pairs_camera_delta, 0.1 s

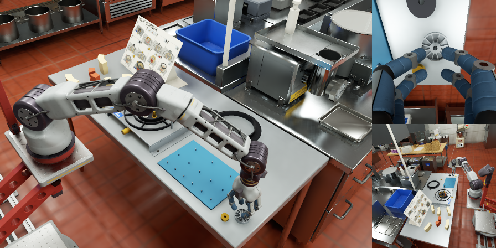R 196 290 1130, -3 76 65, 67 50 -55, 21, tips 18 -18 147, 18 19 147, -18 19 147, -18 -19 147. Base. Camera 1012, 3 -76 -65

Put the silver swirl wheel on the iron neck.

position x=+4 y=+10 z=+11 grip=+10 thumb thumb_x=+0 thumb_y=-7 thumb_z=+0 index index_x=+0 index_y=+6 index_z=+0 middle middle_x=+0 middle_y=+7 middle_z=+0 ring ring_x=+0 ring_y=-6 ring_z=+0 | base forward=+0 left=+0 turn_left=+0.0
